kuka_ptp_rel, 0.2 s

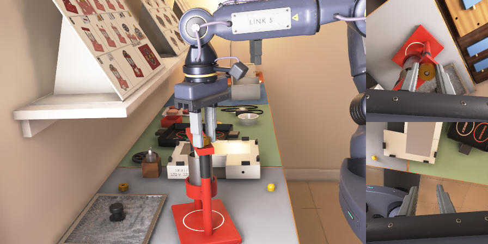R joints -5 7 11 77 -21 101 -2, 401 -247 319, 0 0 -100, 26 -97 0, 32. L joints -25 28 -28 67 -7 88 144, 518 245 235, 0 0 -100, 58 81 0, 29. Torso joints 478. Base. Camera 431 1012 500, 16 -95 -28, -99 -15 -7

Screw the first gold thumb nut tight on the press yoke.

L: PTP_REL {A1 2.66, A2 -0.54, A3 4.30, A4 -0.09, A5 -1.71, A6 0.26, A7 -21.27}
L: GRIP(20.6)
